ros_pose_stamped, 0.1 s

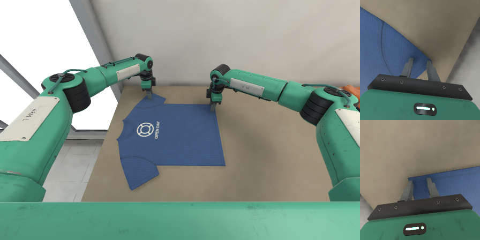R 687 -179 815, 1 1 -100, -100 1 -1, 37. L 784 177 814, 0 0 -100, 100 -1 0, 37. Base. Head 0 52. Camera 131 -1 1407, 61 0 -79, 0 -100 0
right_pose: {position: {x: 0.6865, y: -0.1792, z: 0.8147}, orientation: {x: -0.702, y: 0.712, z: 0.001, w: 0.005}}
right_gripper: {position: 0.0371}
left_pose: {position: {x: 0.7836, y: 0.1769, z: 0.8144}, orientation: {x: -0.711, y: -0.703, z: 0.002, w: 0.000}}
left_gripper: {position: 0.0368}
base: {forward: 0.0000, left: 0.0000, turn_left: 0.000}
head: {pan: -0.001, tilt: 0.907}

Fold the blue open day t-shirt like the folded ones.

right_pose: {position: {x: 0.6874, y: -0.1794, z: 0.8108}, orientation: {x: -0.702, y: 0.712, z: 0.001, w: 0.004}}
right_gripper: {position: 0.0354}
left_pose: {position: {x: 0.7831, y: 0.1775, z: 0.8105}, orientation: {x: -0.711, y: -0.704, z: 0.002, w: 0.002}}
left_gripper: {position: 0.0363}
base: {forward: -0.0001, left: 0.0001, turn_left: 0.000}
